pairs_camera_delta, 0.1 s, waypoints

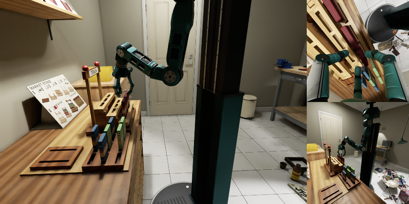R -172 -51 964, 2 95 31, 53 25 -81, 49, tips 0 -35 152, 25 15 152, -30 18 153. Base. Camera 472, -3 -95 -32

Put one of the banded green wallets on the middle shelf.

position x=-1 y=+13 z=-50 rotation rx=-0.4 ry=-0.1 rz=+0.3 grip=-1 thumb thumb_x=+0 thumb_y=-1 thumb_z=+0 index index_x=+1 index_y=+1 index_z=-1 middle middle_x=+0 middle_y=+0 middle_z=+0 | base forward=+0 left=+0 turn_left=+0.0
